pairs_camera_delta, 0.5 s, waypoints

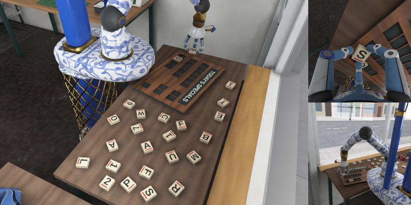R 219 -299 1329, -4 65 76, -33 71 -63, 41, tips 0 -26 145, 27 13 146, -27 13 146. Base. Camera 777, 0 -72 -69

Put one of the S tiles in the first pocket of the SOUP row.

position x=-53 y=-7 z=+18 rotation rx=+0.9 ry=+13.2 rz=+14.4 grip=-14 thumb thumb_x=+0 thumb_y=+0 thumb_z=+0 index index_x=-6 index_y=-1 index_z=-2 middle middle_x=+6 middle_y=-1 middle_z=-2 | base forward=+0 left=+0 turn_left=+0.0
